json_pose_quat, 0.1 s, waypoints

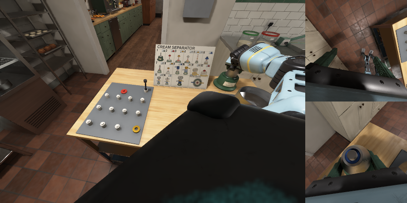R 272 -940 979, 1 -67 -74, -100 -3 2, 71. L 473 410 1160, 0 0 -100, 0 -100 0, 110. Base. Head -40 48. Camera 140 -51 1376, 51 -43 -74, -64 -77 0
{"right": {"position": [0.272, -0.940, 0.979], "rotation": [0.257, 0.670, -0.649, 0.253], "gripper": 0.071}, "left": {"position": [0.473, 0.410, 1.160], "rotation": [0.000, -1.000, 0.000, 0.000], "gripper": 0.110}, "base": [0.000, 0.000, 0.000], "head": [-0.698, 0.836]}

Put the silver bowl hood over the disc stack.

{"right": {"rotation": [0.253, 0.669, -0.650, 0.255], "gripper": 0.086}, "head": [-0.694, 0.836]}
